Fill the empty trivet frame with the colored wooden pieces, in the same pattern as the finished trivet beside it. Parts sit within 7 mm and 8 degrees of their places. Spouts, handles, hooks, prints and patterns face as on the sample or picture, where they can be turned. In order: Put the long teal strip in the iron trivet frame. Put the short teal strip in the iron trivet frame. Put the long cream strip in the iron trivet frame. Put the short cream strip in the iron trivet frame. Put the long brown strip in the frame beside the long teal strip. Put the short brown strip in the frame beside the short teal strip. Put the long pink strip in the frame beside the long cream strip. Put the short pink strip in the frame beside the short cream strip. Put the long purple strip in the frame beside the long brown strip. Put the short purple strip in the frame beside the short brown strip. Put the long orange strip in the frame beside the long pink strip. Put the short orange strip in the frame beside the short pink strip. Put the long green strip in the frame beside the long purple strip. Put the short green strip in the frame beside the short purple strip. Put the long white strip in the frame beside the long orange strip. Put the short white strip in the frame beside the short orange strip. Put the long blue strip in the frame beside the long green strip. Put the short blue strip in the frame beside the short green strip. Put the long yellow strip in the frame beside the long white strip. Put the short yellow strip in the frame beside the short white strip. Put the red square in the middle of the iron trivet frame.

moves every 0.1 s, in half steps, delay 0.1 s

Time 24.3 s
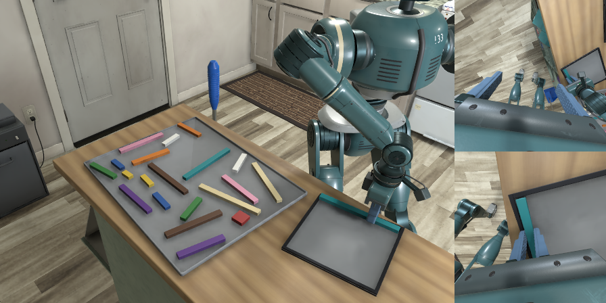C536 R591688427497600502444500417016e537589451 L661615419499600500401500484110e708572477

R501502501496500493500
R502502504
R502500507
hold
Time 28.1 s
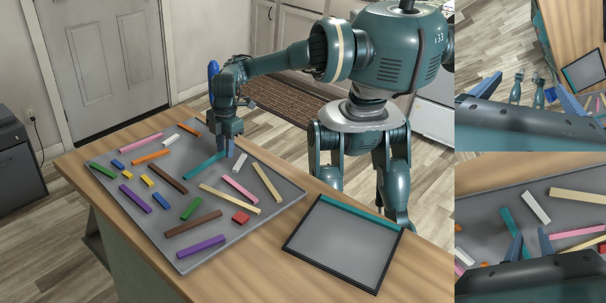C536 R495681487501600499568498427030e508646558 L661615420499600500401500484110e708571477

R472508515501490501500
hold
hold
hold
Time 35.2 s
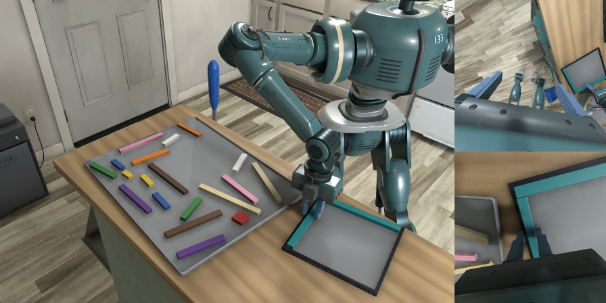C536 R552688430500600500583500444024e507593474 L661615420500600500401500484110e708572477

R497470500500502500505
R490464502500508500500
R482468505500518500500
R470474508500528500500
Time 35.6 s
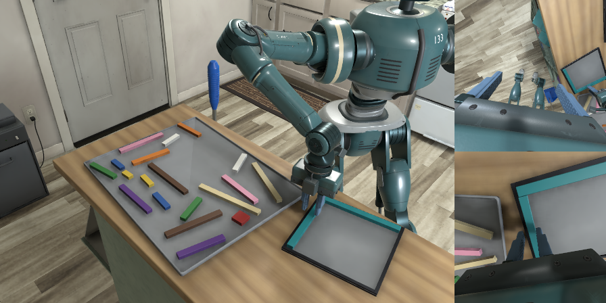C536 R551682431500600500580500441024e504591479 L661615420499600500401500484110e708572477

R463482509500536500500
R458492509500540500500
R458498509499540501500
R459500508499540501500
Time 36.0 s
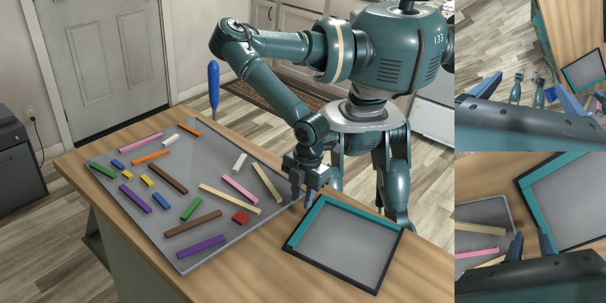C536 R543679433500600500562499421029e499595488 L661615420499600500401500484110e708572477

R459500508500538500500
R458500509500538500500
R458500509500540500500e476554543
R458498509500540500500e480568541
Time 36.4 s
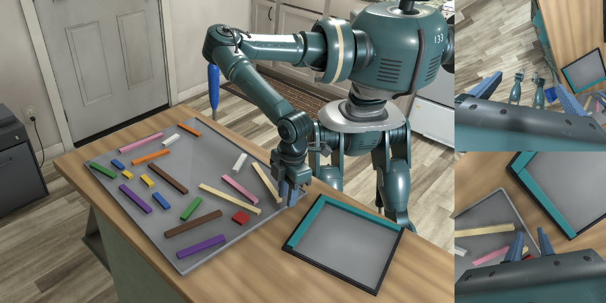C536 R534679435500600499537499407029e493604496 L661615419499600500401499484110e708572477

R458498509501540501500e483578541
R459500508500538503500e491590538
R459500508499538501500e497586538
R458500509500540500500e502572532
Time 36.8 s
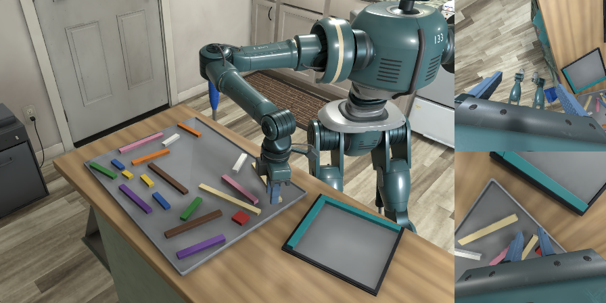C536 R526679437500600499508499400029e491623505 L661615419499600500401500484110e708572477

R458502512500540500500
R459504508500538500500
R458508509501538501500
R458510509500540503500
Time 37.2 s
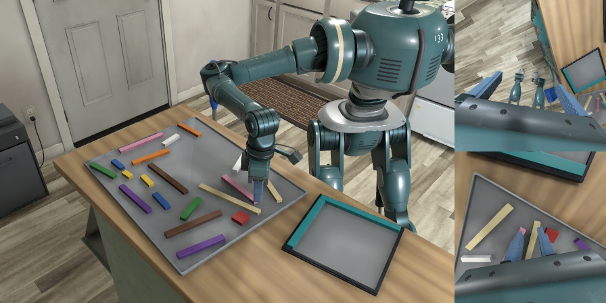C536 R516680439500600500479500402029e492634511 L661615420499600500401500484110e708572477

R461510509499538501500
R463510509500536500500
R468510508500532500500
R476508505500522500500
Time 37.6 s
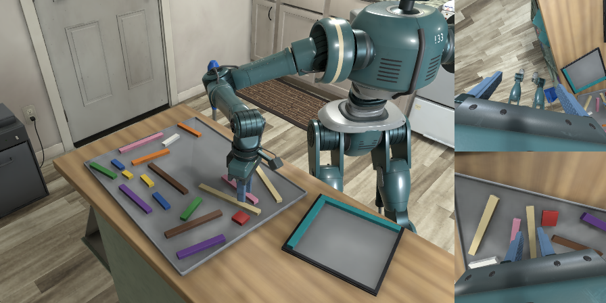C536 R508682442500600500453500412029e494639515 L661615420499600500401500484110e708572477

R483506503500514500500
hold
R497500500500502500500
hold
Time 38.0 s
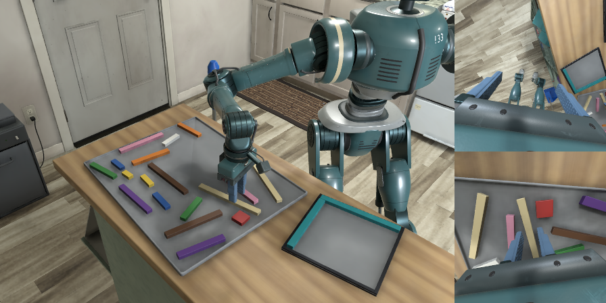C536 R505683442500600500445500417029e494640516 L661615420499600500401500484110e708572477

hold
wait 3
R503516503
R504530507501500499500
R503532506
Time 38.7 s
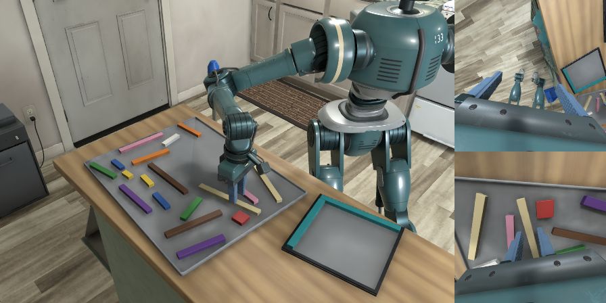C536 R506686443500600500445500416029e494641517 L661615420499600500401500484110e708572477

R500522500
R500512500
R500504500
hold
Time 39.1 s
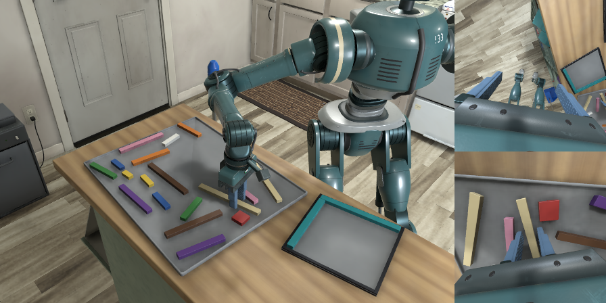C536 R506689443501600500445500417029e495642517 L661615420499600500401500484110e708572477

R500500500500500500481
hold
hold
hold
hold
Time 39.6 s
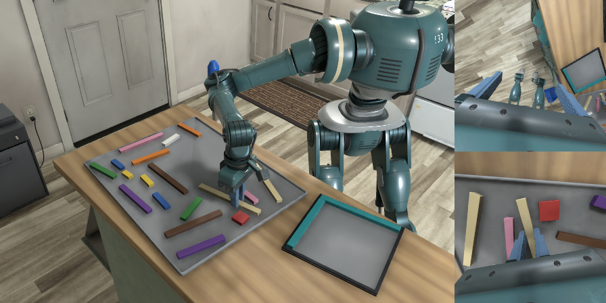C536 R506689443501600500445501417016e495642517 L661615420499600500401500484110e708572477

hold
R500500500500500500494
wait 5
Re507516498
Re513530495
R499496499e513530495
R500478500e506514494
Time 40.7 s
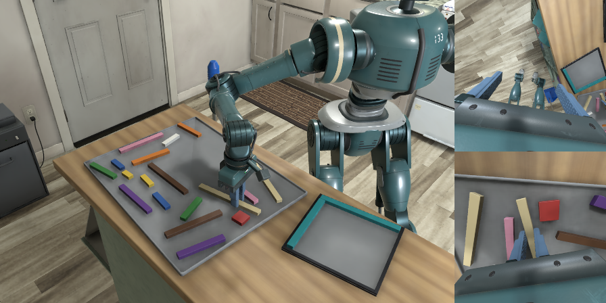C536 R506689443501600500445501417016e497646517 L661615420500600500401500484110e708572477

R504462496
R522460483501500501500
R539468468
R547478459501500501500
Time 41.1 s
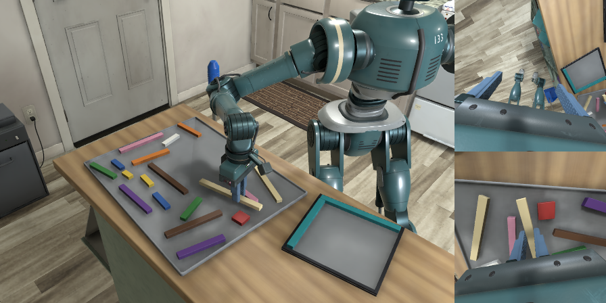C536 R509682441500600501445501417016e495642511 L661615420500600500401500484110e708572477

R550486456e495460448
R550490456500500500500e502466443
R551496455500502500500
R551498452
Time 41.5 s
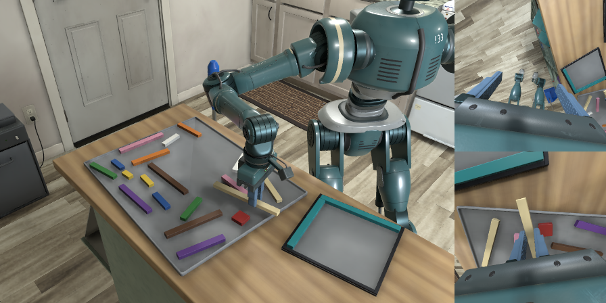C536 R519679431499600502445501417016e495636499 L661615420500600500401500484110e708572477

R557500449500500500500e540544433
R567500442500500503500e544528423
R578500433500500503500e550512413
R583498427500500503500e556500410
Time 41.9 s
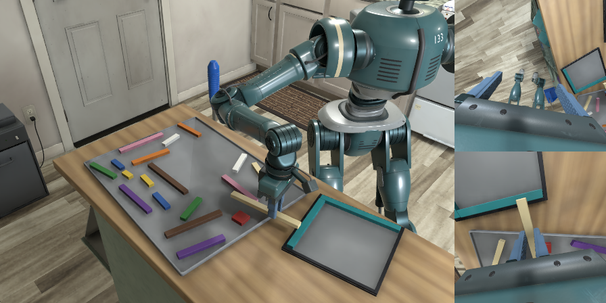C536 R532679420498600503444501417016e505642482 L661615420500600500401500484110e708572477

R585498426501500501500e559490412
R585500426e562480415
R585500426500500503500e568478421
R578506430e573488432
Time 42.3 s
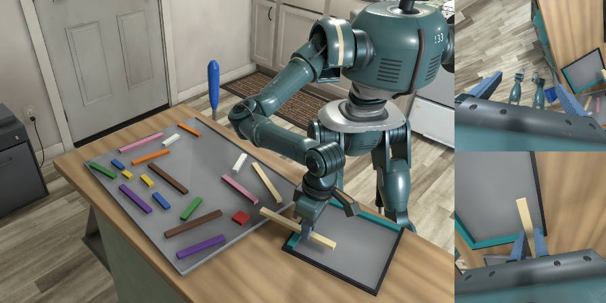C536 R550679404496600504444501417016e518639463 L661615419500600500401500484110e708572477

R571514438
R553518454500500500500
R535514470
R518508484
